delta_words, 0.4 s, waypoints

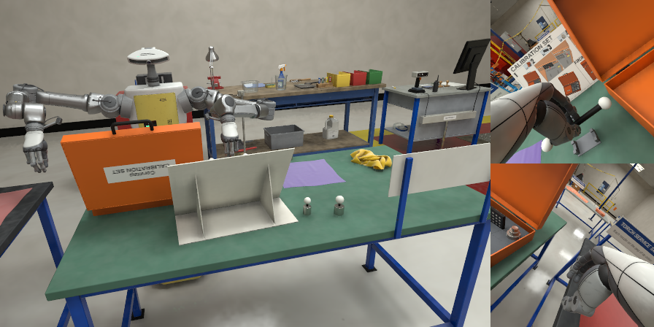R -851 468 1212, 0 100 0, 21 0 -98, 36, tips 14 25 134, 25 76 135, 6 77 135, -11 43 71. L -95 493 1297, 0 100 -1, -22 0 98, 6, tips 17 -39 134, 25 -62 135, 7 -61 135, -11 -45 61. Base. Camera 630, -2 38 93, 100 5 0

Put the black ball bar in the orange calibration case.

R tipaway 0 close 1t500501500i500500500m500500500r500500499 L left 110 near 10 tipaway 0 close 6t501483494i499509496m500509496r500500499 B500500500
